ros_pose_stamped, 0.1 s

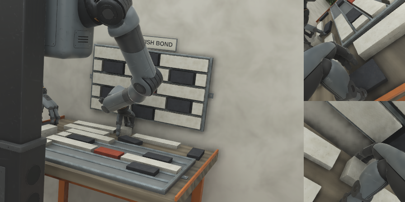R 585 -55 12, 0 0 -100, 100 -5 0, 88, tips 17 -5 124, 28 99 125, 6 99 125, -13 41 66. L 452 293 18, 0 0 -100, 4 100 0, 57, tips 17 -10 124, 27 -83 125, 6 -83 125, -13 -40 67. Base. Camera -890 -741 489, 92 35 -19, 37 -92 10
right_pose: {position: {x: 0.5854, y: -0.0550, z: 0.0119}, orientation: {x: 0.725, y: 0.688, z: 0.001, w: 0.002}}
right_gripper: {position: 0.0876}
right_thumb: {thumb_x: 0.0165, thumb_y: -0.0052, thumb_z: 0.1238}
right_index: {index_x: 0.0283, index_y: 0.0988, index_z: 0.1250}
right_middle: {middle_x: 0.0056, middle_y: 0.0989, middle_z: 0.1250}
right_ring: {ring_x: -0.0131, ring_y: 0.0405, ring_z: 0.0665}
left_pose: {position: {x: 0.4523, y: 0.2925, z: 0.0178}, orientation: {x: 0.021, y: 1.000, z: 0.002, w: 0.001}}
left_gripper: {position: 0.0565}
left_thumb: {thumb_x: 0.0168, thumb_y: -0.0100, thumb_z: 0.1236}
left_index: {index_x: 0.0268, index_y: -0.0831, index_z: 0.1250}
left_middle: {middle_x: 0.0056, middle_y: -0.0831, middle_z: 0.1248}
left_ring: {ring_x: -0.0131, ring_y: -0.0402, ring_z: 0.0671}
base: {forward: 0.0000, left: 0.0000, turn_left: 0.000}

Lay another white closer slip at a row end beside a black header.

right_pose: {position: {x: 0.5770, y: -0.0543, z: 0.0107}, orientation: {x: 0.725, y: 0.688, z: 0.001, w: 0.001}}
right_gripper: {position: 0.0872}
right_thumb: {thumb_x: 0.0167, thumb_y: -0.0052, thumb_z: 0.1238}
right_index: {index_x: 0.0280, index_y: 0.0986, index_z: 0.1251}
right_middle: {middle_x: 0.0056, middle_y: 0.0990, middle_z: 0.1250}
right_ring: {ring_x: -0.0133, ring_y: 0.0405, ring_z: 0.0666}
left_pose: {position: {x: 0.4517, y: 0.2919, z: 0.0187}, orientation: {x: 0.022, y: 1.000, z: -0.001, w: 0.000}}
left_gripper: {position: 0.0523}
left_thumb: {thumb_x: 0.0177, thumb_y: -0.0149, thumb_z: 0.1236}
left_index: {index_x: 0.0268, index_y: -0.0833, index_z: 0.1250}
left_middle: {middle_x: 0.0056, middle_y: -0.0833, middle_z: 0.1248}
left_ring: {ring_x: -0.0133, ring_y: -0.0403, ring_z: 0.0667}
